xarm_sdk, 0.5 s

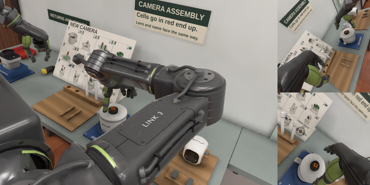R 444 127 141, 1 5 -100, 98 21 2, 96, tips 15 -12 123, 21 105 124, 4 106 125, -13 107 122, -28 104 103. L 313 408 236, 0 1 -100, -92 39 0, 15, tips 15 -26 124, 15 -68 126, 6 -43 74, -10 -40 66, -21 -39 60. Base. Camera 26 -361 608, 61 56 -55, 71 -70 7
right.set_servo_cartesian([443.6, 127.4, 141.0, 178.9, -2.6, 102.4])
right.set_gripper_position(850)
right.move_thumb(15.5, -12.0, 122.8)
right.move_index(21.1, 105.0, 124.5)
right.move_middle(4.3, 106.5, 125.4)
right.move_ring(-12.6, 106.8, 121.6)
right.move_little(-28.0, 103.8, 102.6)
left.set_servo_cartesian([313.2, 407.8, 235.9, 179.8, 0.3, -112.8])
left.set_gripper_position(134)
left.move_thumb(14.7, -25.6, 124.4)
left.move_index(15.0, -68.0, 125.5)
left.move_middle(5.9, -43.4, 74.3)
left.move_ring(-9.9, -40.0, 66.0)
left.move_little(-21.3, -38.8, 59.6)
base.move(0.0, 0.0, 0.0)

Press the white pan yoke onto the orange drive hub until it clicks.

right.set_servo_cartesian([501.2, 32.8, 146.8, 179.8, -0.4, 102.4])
right.move_thumb(15.4, -12.8, 123.0)
right.move_index(21.1, 106.4, 124.0)
right.move_middle(4.3, 106.3, 125.4)
right.move_ring(-12.5, 106.6, 121.3)
right.move_little(-28.0, 104.8, 102.3)
left.set_servo_cartesian([313.3, 406.8, 236.2, 179.8, 0.3, -112.8])
left.set_gripper_position(136)
left.move_thumb(14.6, -25.7, 124.4)
left.move_index(14.8, -67.9, 125.5)
left.move_middle(5.7, -43.5, 74.5)
left.move_ring(-10.0, -39.9, 65.9)
left.move_little(-21.0, -38.8, 59.6)
base.move(0.1, 0.1, 0.0)
